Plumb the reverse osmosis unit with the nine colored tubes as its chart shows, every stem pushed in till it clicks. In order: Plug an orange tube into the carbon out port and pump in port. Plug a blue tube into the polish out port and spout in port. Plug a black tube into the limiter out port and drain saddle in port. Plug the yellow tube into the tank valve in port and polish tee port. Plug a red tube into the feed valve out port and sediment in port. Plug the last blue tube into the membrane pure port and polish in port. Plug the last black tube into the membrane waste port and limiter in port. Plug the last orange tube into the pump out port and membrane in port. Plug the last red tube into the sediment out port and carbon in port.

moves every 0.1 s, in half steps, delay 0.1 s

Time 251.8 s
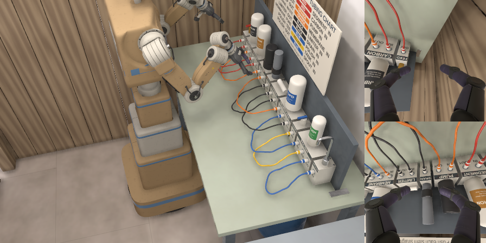C548 R559812601561579504500495600060t500461638i500538638e487812569 L530812707555579527450505587060t500538638i500462638e451812701

hold
hold
hold
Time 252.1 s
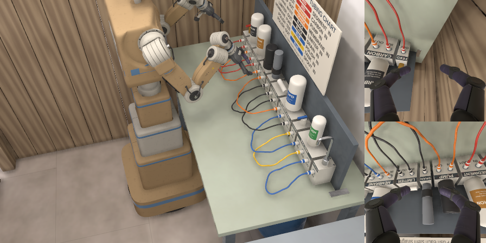C548 R559812601561579504500495600060t500461638i500538638e487812569 L530812707555579527450505587060t500538638i500462638e451812701

done
